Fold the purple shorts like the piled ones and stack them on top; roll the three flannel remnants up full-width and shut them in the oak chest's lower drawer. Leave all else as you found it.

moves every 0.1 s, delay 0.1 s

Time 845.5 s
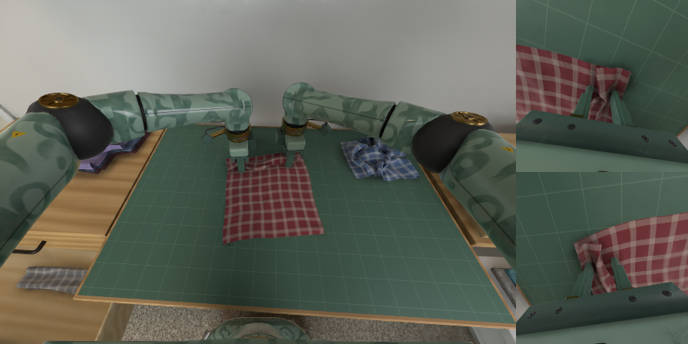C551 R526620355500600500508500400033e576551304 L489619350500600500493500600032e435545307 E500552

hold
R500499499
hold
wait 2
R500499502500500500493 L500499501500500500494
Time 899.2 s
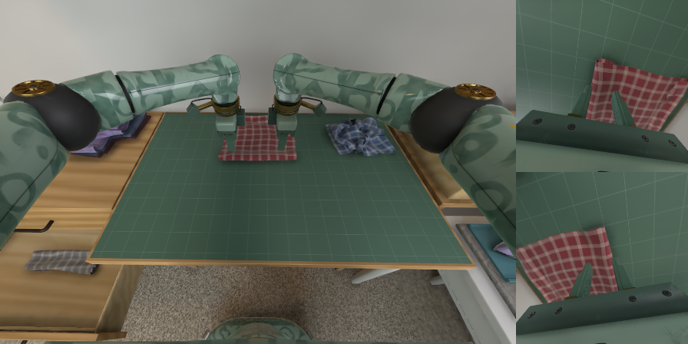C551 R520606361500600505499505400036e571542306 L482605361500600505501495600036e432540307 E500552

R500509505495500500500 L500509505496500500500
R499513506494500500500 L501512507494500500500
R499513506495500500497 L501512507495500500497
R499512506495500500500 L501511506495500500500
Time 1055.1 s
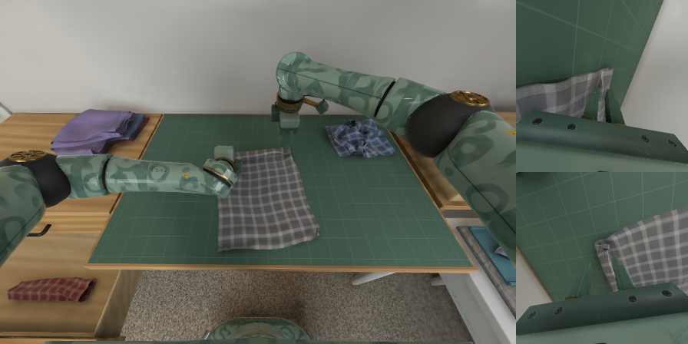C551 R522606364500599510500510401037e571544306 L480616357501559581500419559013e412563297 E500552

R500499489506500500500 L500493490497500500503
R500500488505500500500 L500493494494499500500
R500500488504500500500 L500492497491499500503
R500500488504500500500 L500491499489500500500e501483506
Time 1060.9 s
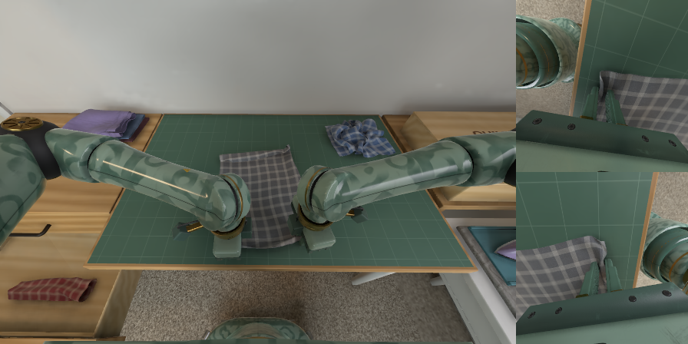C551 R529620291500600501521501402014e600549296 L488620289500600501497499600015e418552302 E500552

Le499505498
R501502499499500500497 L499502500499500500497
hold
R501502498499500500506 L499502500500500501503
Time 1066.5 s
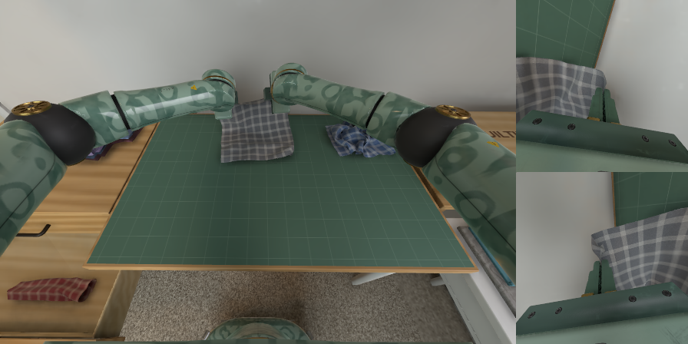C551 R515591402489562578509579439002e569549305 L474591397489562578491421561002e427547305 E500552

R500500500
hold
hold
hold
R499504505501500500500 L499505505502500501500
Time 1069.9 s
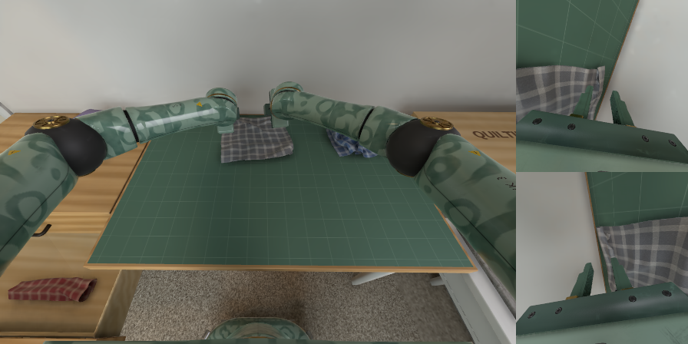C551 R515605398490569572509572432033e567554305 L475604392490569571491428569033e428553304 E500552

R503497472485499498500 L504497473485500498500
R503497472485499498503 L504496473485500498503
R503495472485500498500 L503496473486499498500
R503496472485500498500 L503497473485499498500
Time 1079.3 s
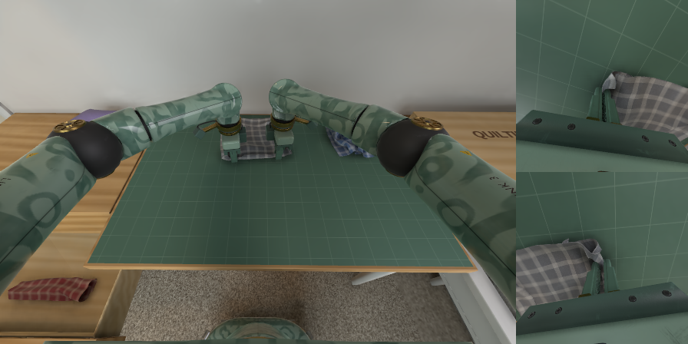C551 R519621361500600500513500401008e563554305 L483620358500600501486499599003e434555305 E500552

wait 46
R501493496500501500500 L500494496499501500500
R501485493500502500500 L500486493499502500500
R502479492500502500500 L500480492500503500500
R501479491500502500500 L500479491
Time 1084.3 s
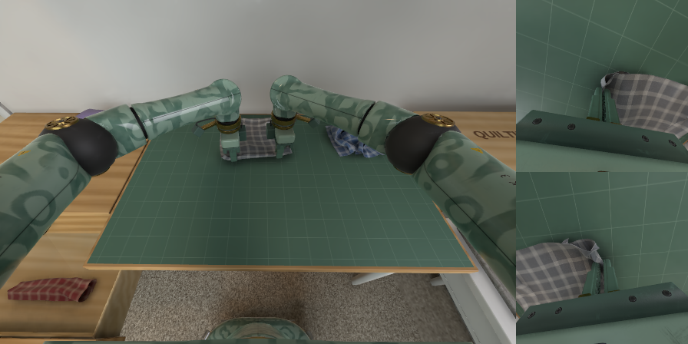C551 R519617359499600500512500401008e566552305 L483616356500600500488500599003e432553305 E500552

R502479491500502500500 L500479492500502500500
R502481492499502500500 L500481493499502500500
R501488495 L501488495
R501495498
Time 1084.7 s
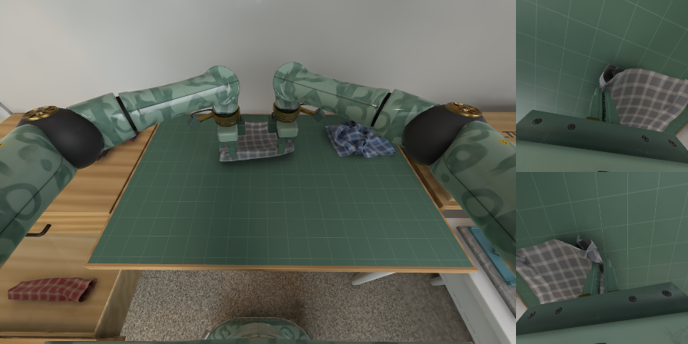C551 R520609356499600500509500400008e571548305 L483608354500600500491500600003e429549305 E500552

R501499499500501499500 L499500499
hold
R500500499500500500500
hold
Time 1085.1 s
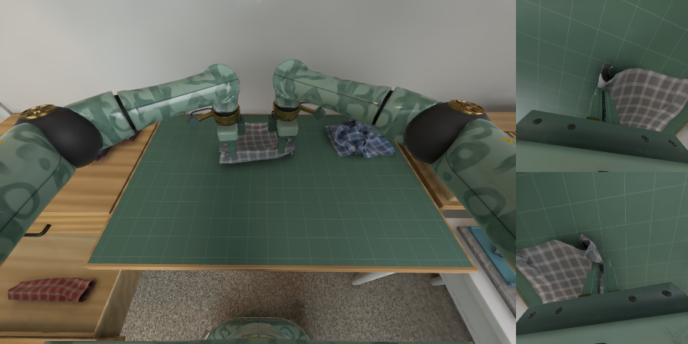C551 R520608356500600500508500400008e572547305 L483608353500600500491500600003e428549305 E500552

hold
hold
R500491489 L500491489500501500500
R500483478500501500500 L500482479
R500478473 L500478474500501500500e483482498
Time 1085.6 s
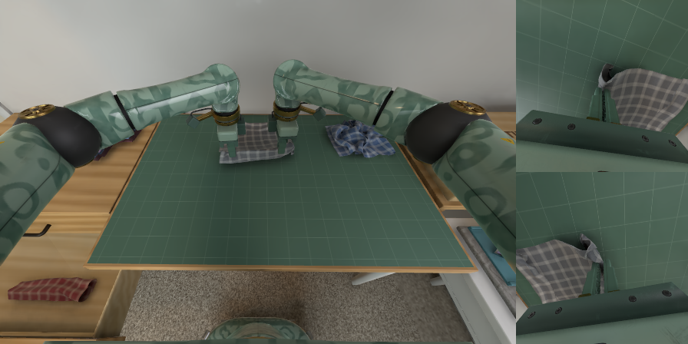C551 R520607355500600500508500400008e573547305 L483607352500600500492500600003e427548305 E500552

R500478472500501500500 L500478474500501501500
R500478472 L499479475500501501500
R500478473499501500500 L500479475499501500500
R500478473499502500500 L499479474499501500500
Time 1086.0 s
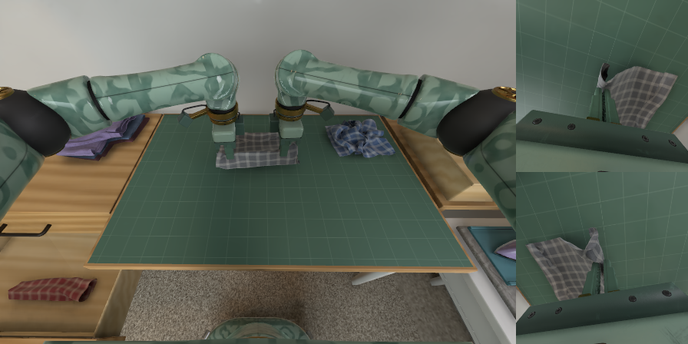C551 R520599344499600501507501400008e581541304 L483598342500600501493499600003e421541304 E500552

R500478472 L500478474500502500500
R500477472500501499500 L500477474
R500476472501501499500 L500476474501501500500
R500476473501501500500 L499476474
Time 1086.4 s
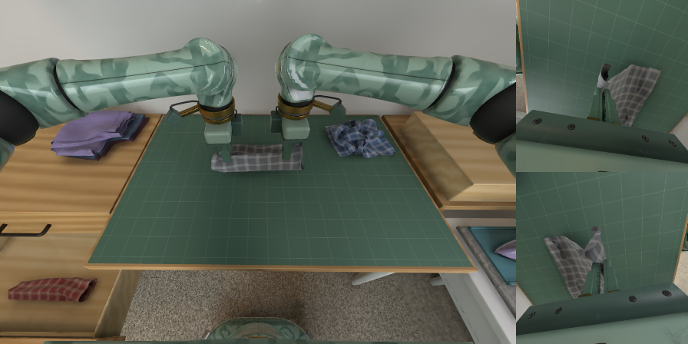C551 R520590333500600501505501400008e586534303 L483589332500600501495499600003e416534303 E500552

R499475473501501500500 L500476474501501500500
R500475473501501500500 L500476475501501501500
R500475472501500500500 L500476475501501501500
R500476472501500500500 L500476475501501500500
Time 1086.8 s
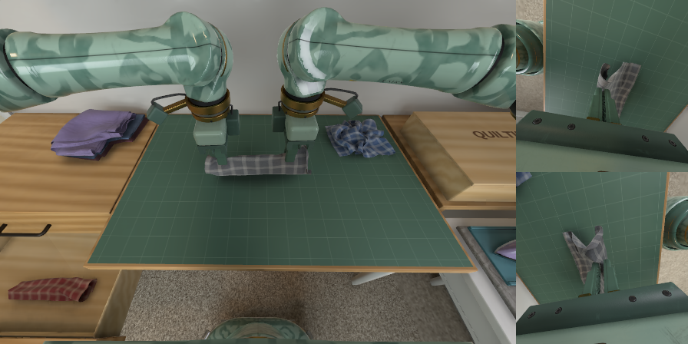C551 R520580322500600504503504400008e590525300 L483579321500600504497496600003e413526301 E500552

R500476473502501500500 L500476474502501500500
R499476473 L499475474502501500500
R499475473501501500500 L500476475
R500475473502501500500 L500476475502501500500
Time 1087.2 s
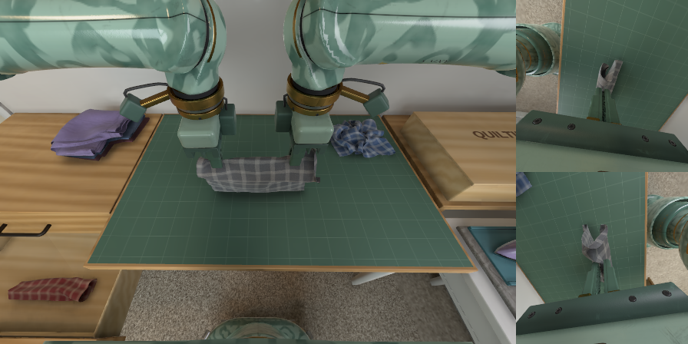C551 R520570311500600506502506400008e592516297 L483569311500600507498493600003e411516298 E500552

R500476473503501500500 L500476475503501501500
R500476473503501500500 L500476474503501501500
R500476473502500500500 L500476474502501500500
R500476473502500500500 L500476474502501500500
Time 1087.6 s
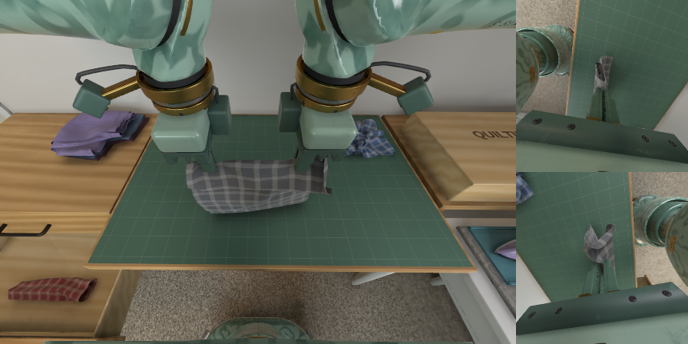C551 R519560301499599511500511401008e593505293 L483559300500599511499489599003e410506294 E500552

R500478475502501500500 L500478476502501500500
R500486483 L500486485
R500495493500500499500 L500495494501500500500
R500500500
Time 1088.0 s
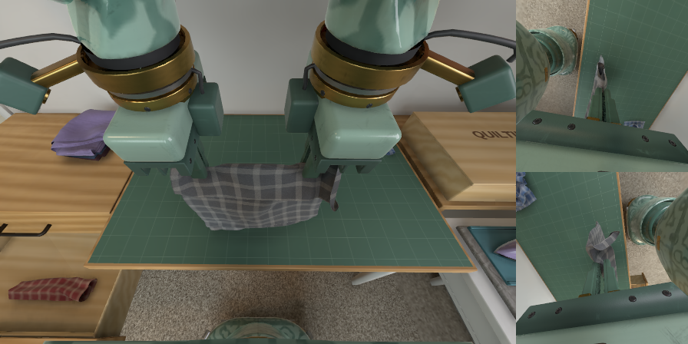C551 R520551291499599514499514401008e592497288 L483551292500599514501486599003e410498290 E500552

hold
hold
L500499499
hold
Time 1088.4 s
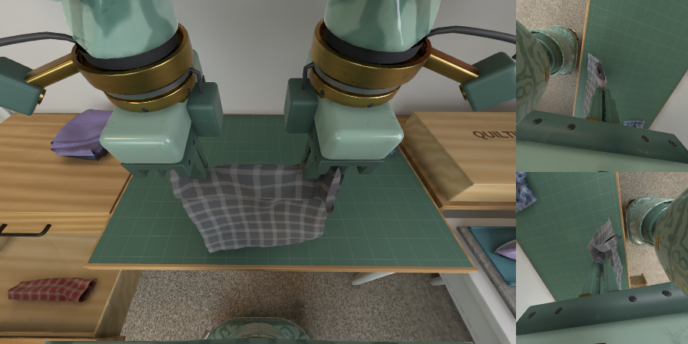C551 R520551291500599514500514401008e592496288 L483551291500599515500485599003e410498289 E500552

hold
hold
hold
R500505512499500500500 L500505512499500500500e500512507
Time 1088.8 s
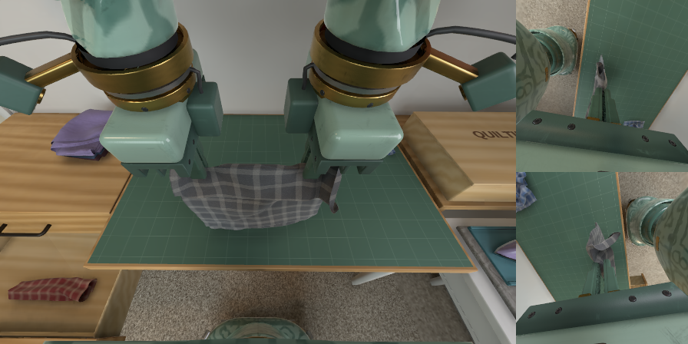C551 R520551291500599514500514401008e592496288 L483551291500599514500486599003e410498289 E500552

R500511524498500500500 L500511524498500500500
R500515531498500500500 L500516531497500500500
R500515531498500500500 L500515530498500500500
R500514527 L500514527499500500500
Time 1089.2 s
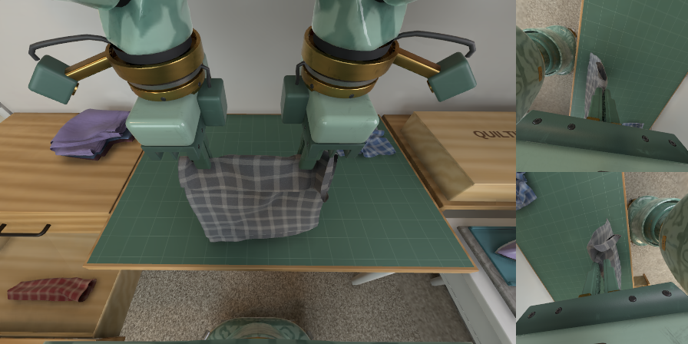C551 R519555299500599511500511401008e592501291 L483554299500599511500489599003e410504292 E500552

R500514526499500500500 L500513526499500500500
R501514526499500500500 L500514526499500500500
R501514526499500500500 L500515525499500500500
R500514525499500500500 L500514525499500500500
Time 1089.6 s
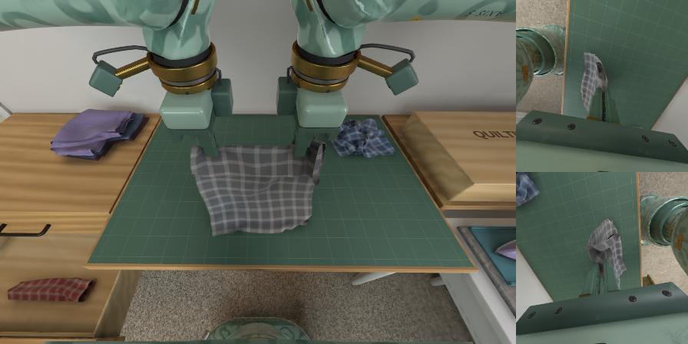C551 R520561310500600508500508400008e592508295 L483560311500600509500491600003e411511296 E500552

R500514525499500500500 L500514525499500500500
R500518525 L499519525
R500523524 L500523523
R500526523 L500525523
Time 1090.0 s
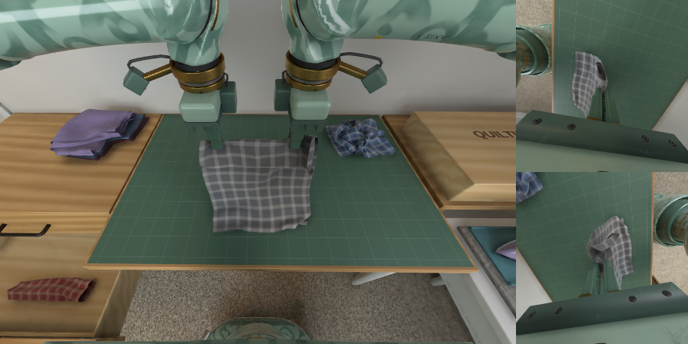C551 R520568321500600507500507400008e590515298 L483567321500600507500493600003e413518299 E500552

R500526523 L500525523
R500526523 L500526523
R500525523 L500526523
R500525523 L500525523
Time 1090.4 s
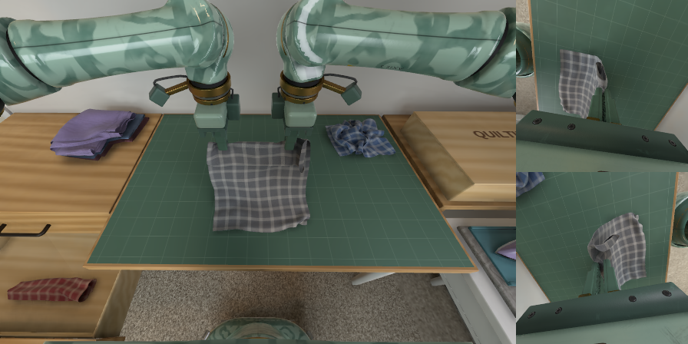C551 R520579331500600506500506400008e587524301 L483578331500600506500494600003e415527302 E500552

R500526524 L500526523e508525504
R501528524503500500500 L500528523504500500500
R500530524506500500500 L501530524506500500500
R500532523507500500500 L500531524507500500500
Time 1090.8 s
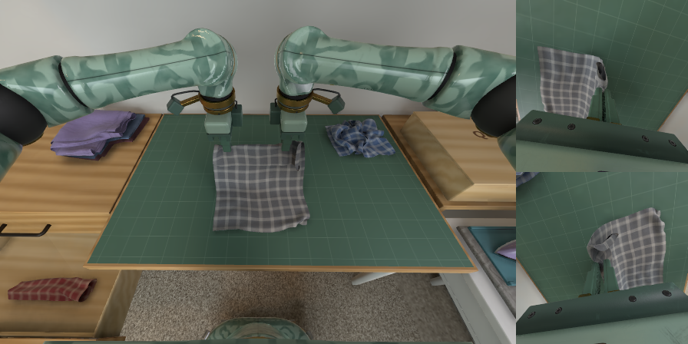C551 R520590341500600507500507400008e584533303 L483590341500600508500492600003e418537304 E500552

R500532523507500501500 L500531524507500499500
R500532524507500501500 L501532523508500499500
R500529522507500500500 L501529522508500500500
R500518513505501500500 L500518514
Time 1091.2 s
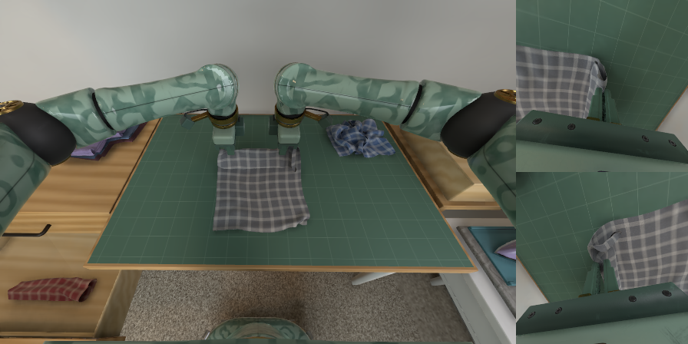C551 R520604351500599516500516401008e582544304 L483604351500599517500483599003e421547304 E500552

R500506505
hold
hold
hold
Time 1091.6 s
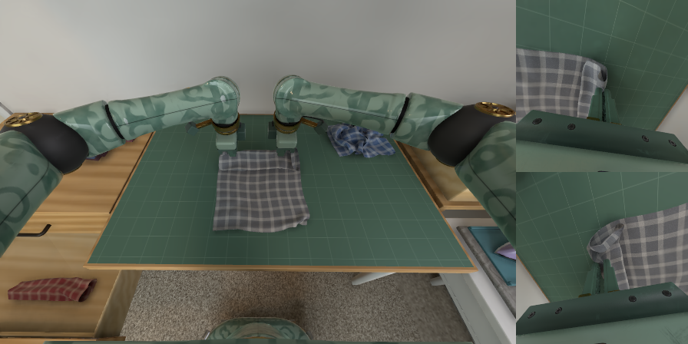C551 R520609355500598520499520402008e580547304 L483608355500598521500479598003e422551304 E500552

hold
R500506506 L500506506499500500500
R500513513498500500500 L500513513
R500517516 L500517517498500500500
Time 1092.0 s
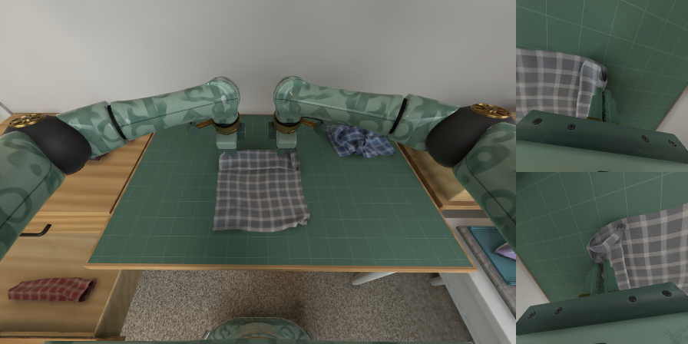C551 R520611357500598520499520402008e580548304 L483610357500598520500480598003e423551304 E500552

R500515516498500500500 L500516516498500500500
R501513512497500500500 L500513512497500500500
R500509508496500500506 L500509509497500500511
R500504504 L500504505498500500500
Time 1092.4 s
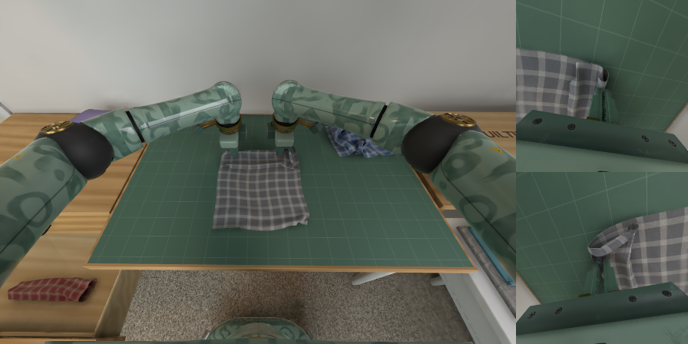C551 R520617362500599515499515401008e573552304 L483617363500599515500485599003e430555304 E500552

R500500501500500500514 L500500501499500500517
hold
R500497499500500500503 L500496499500500500503
R500490498498500500500 L499490498499500500500
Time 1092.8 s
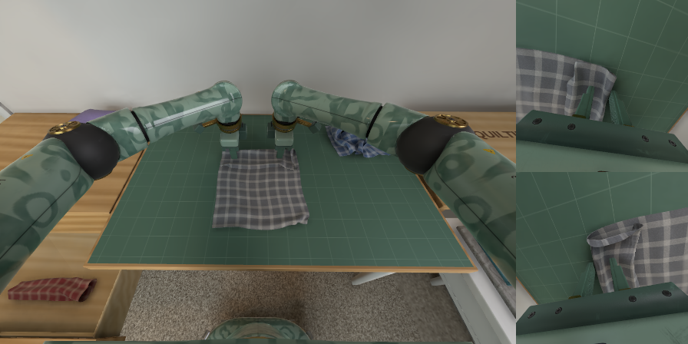C551 R520618363500599514499514401031e571553305 L483617363500599514500486599031e432555305 E500552

R501482497497499500503 L499482497498500500503
R501478496497500500500 L499478496497500500500
R501479493497500500500 L499479493496500500500
R502487482495500500500 L498487482495500500500
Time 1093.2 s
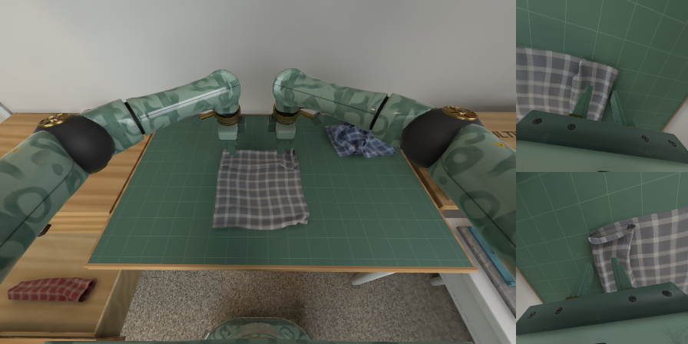C551 R520611362500599510499510401034e571549305 L482610362500599510500490599034e431552305 E500552

R502494470494500500500 L498495469494500500500
R502499462494500500500 L498499462494500500500
R501500463494500500500 L498500463494500500500
R501500476 L498500476
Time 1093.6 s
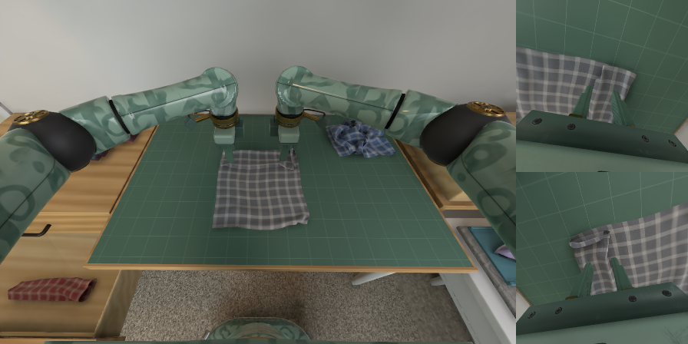C551 R521608350500600503500503400034e578547304 L482608350500600503500497600034e425550304 E500552

L499500491498500500500
R500500498 L500500498
hold
R500501499499500500497 L501500500
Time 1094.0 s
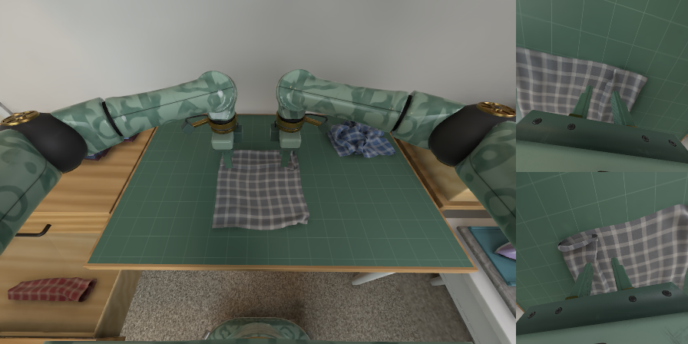C551 R521608346500600500500500400034e581547304 L481608346500600500500500600034e422550304 E500552

R500506503500500500497 L501505504
R499511507 L501511508
R498514508 L501515510
R498514508500500500500 L501515509
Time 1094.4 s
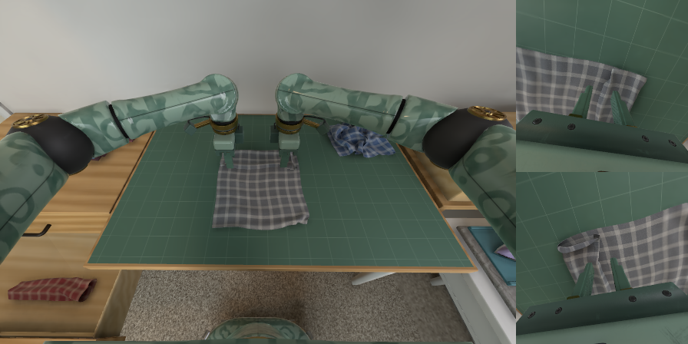C551 R521612348500600500500500400031e579549304 L482611348500600500500500600034e424551304 E500552

R500513505 L501513506
R500512501 L500512502
R500512500 L500512500
R500512499 L500511499
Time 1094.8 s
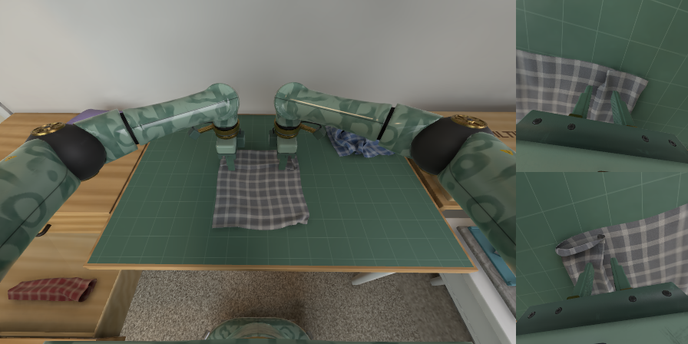C551 R520617350500600500500500400031e576552304 L482617351500600500500500600034e427555304 E500552

L500507499
R500502500
hold
hold
R500499500500500500493 L500499501500500500490
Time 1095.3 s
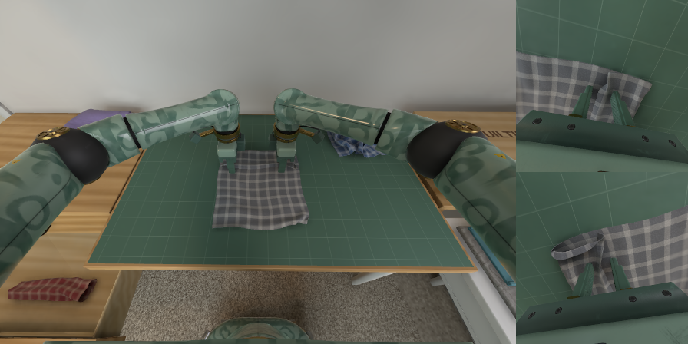C551 R521620350500600500500500400031e576554303 L482620351500600500500500600034e427557303 E500552

R500499501500500500487 L500499503500500500490
R500499502 L500499504500500500490
R500500503500500500494 L500500503500500500488
R500500503 L500500503
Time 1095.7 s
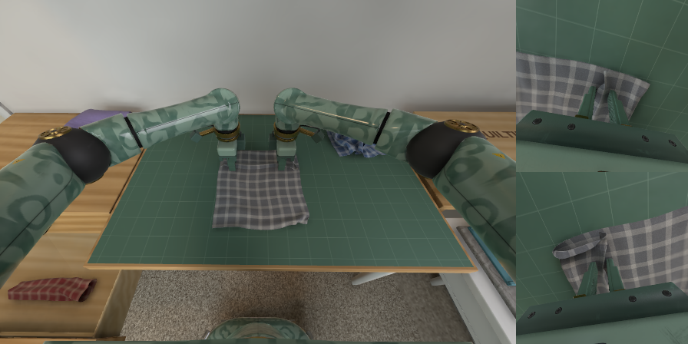C551 R521620350500600500500500400018e575554303 L482620352500600500500500600022e428557303 E500552

R500499502500500500494 L500499503500500500494
R500499503500500500494 L500499504500500500494
R500499504500500500495 L500499505500500500495
R500499503
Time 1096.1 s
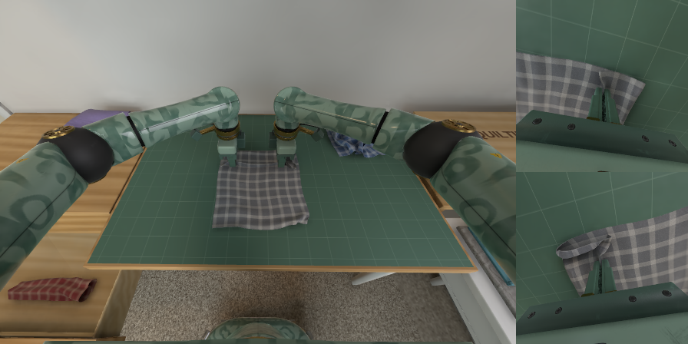C551 R521620352500600500500500400003e574554304 L482620353500600500500500600003e429557304 E500552

hold
hold
hold
L500500500
R500499500501500500500 L500499500501500500500
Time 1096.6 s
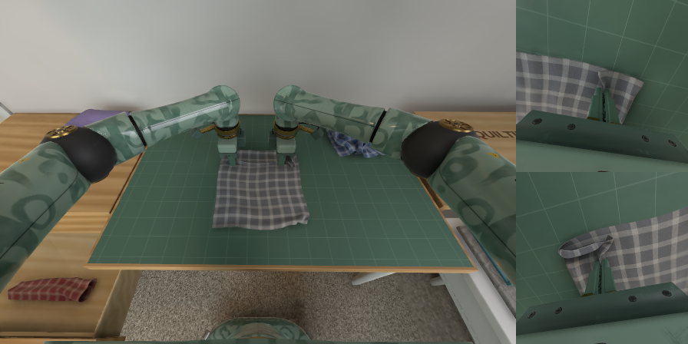C551 R521620353500600500500500400002e574554304 L482619354500600500500500600002e430557304 E500552

R500495503506500500500 L500494503506500500500
R500489506512500500500 L500489506512500500500
R501486508514500500500 L500487508514500500500
R501487510515500500500 L499488509515500500500
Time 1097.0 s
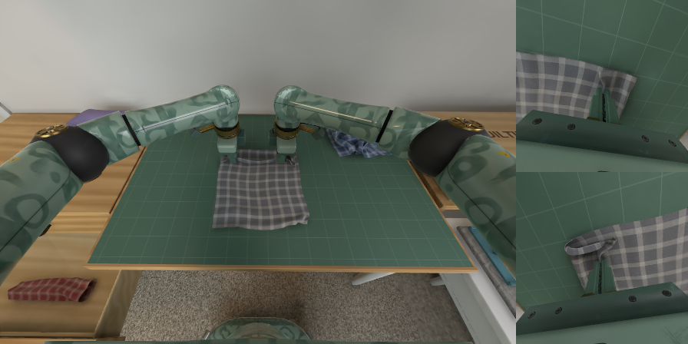C551 R521617354500599511500511401002e576553304 L482617356500599511500489599002e428556304 E500552

R501491517516500500500 L500491516516500500500
R501494524518500500500 L500494523517500500500
R500496528518500500500 L500496526518501500500
R500496529519500500500 L500496526519501500500
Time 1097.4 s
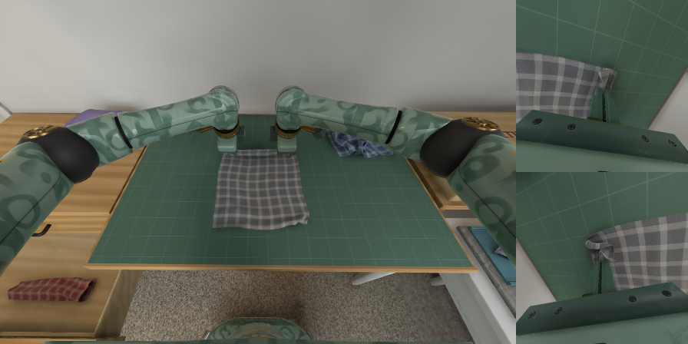C551 R521614363500594534500534406002e580553303 L482614364500594533500467594002e424556303 E500552

R500496529519500500500 L499496526519500499500
R501496527519500500500 L499496526519500499500e498504498
R501500522519500500500 L500500521519500500500e497506497
R501504517519500499500 L500504515519500500500
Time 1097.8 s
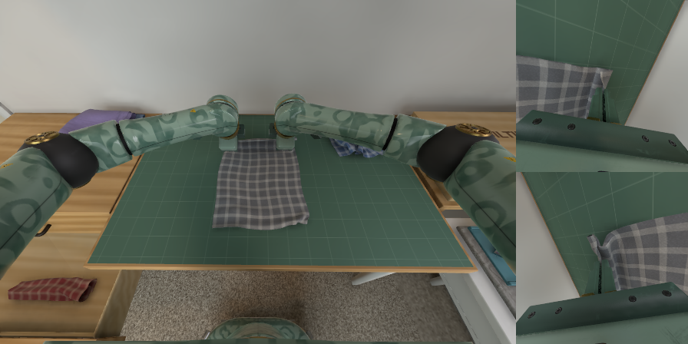C551 R521613374500582557500557418002e580555302 L482612375500582557500443582002e423558302 E500552

R501507513519501500500 L500507512519500500500
R500506511517500500500 L500506512517500500500
R501504507511500500500 L501503507511500500500
hold
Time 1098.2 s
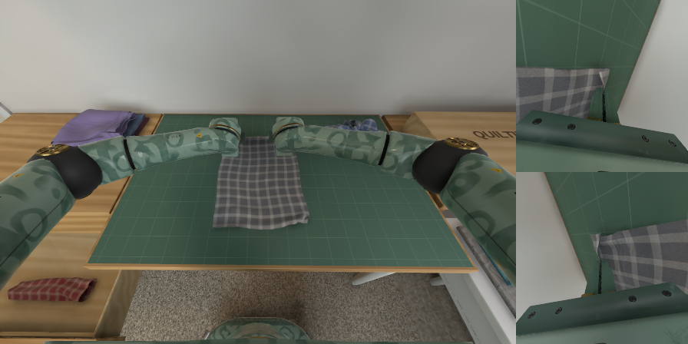C551 R521615380500566575500575434002e581561301 L482615380500566575500425566002e422563300 E500552

hold
L499500499
hold
hold
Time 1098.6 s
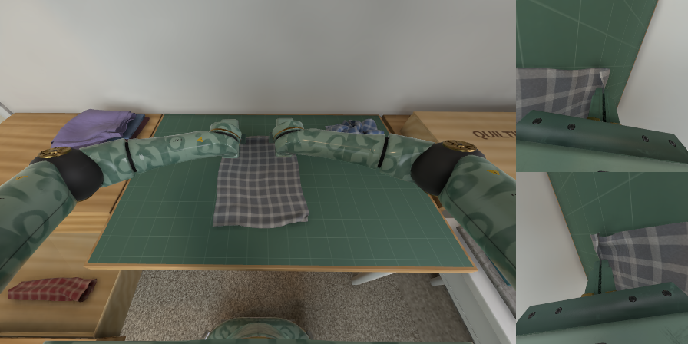C551 R521616380500565576499576435002e581562300 L482615380500564576500424564002e422564300 E500552

R500500496502500500500 L500500496502500500500
R500500492503500500500e504500499 L500500492
R500500489503500500500 L500500489503500500500
R500500490502500500500 L500500490
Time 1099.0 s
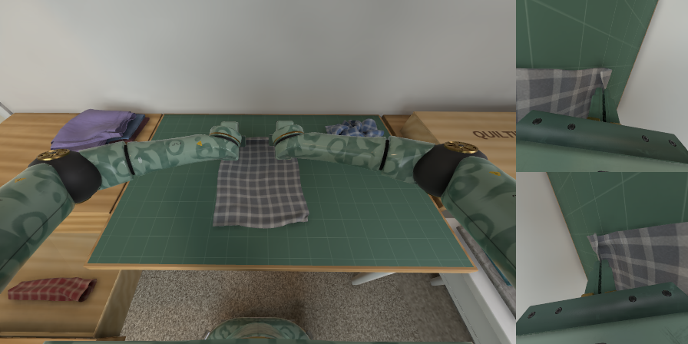C551 R521616378500563578499578437002e582562300 L482615378500563578500422563002e421565299 E500552

R500502490502500499500 L499502490502500500500
R500502490503500499500 L500503490503500500500
R500503490503500500500 L500503490503500500500
R500503491 L500503490502500500500
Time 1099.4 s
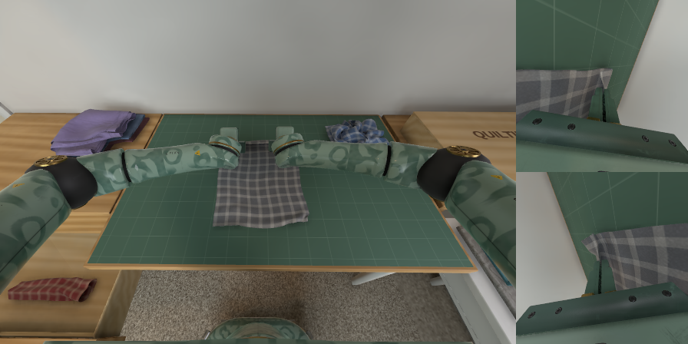C551 R521617374500560580500580440002e584563299 L482616374500560580500420560002e419567298 E500552

R500502494501500500500 L500501494
L500500498501500500500
hold
L500500499
